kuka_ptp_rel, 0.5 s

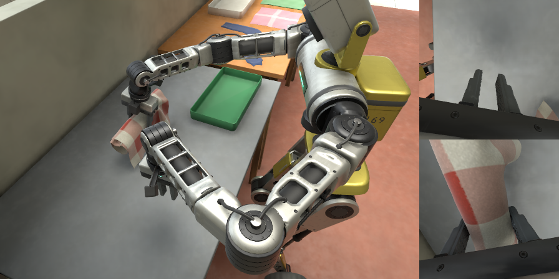R joints 79 5 -74 49 -118 88 -32, 609 -58 913, 19 -6 -98, -94 27 -20, 60. L joints 91 53 -93 104 -90 88 -57, 445 241 940, 0 0 -100, 95 -30 0, 23. Torso joints 404. Base. Camera 290 644 1582, 7 -69 -72, -100 -10 -1

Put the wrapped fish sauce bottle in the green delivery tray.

R: GRIP(49.9)
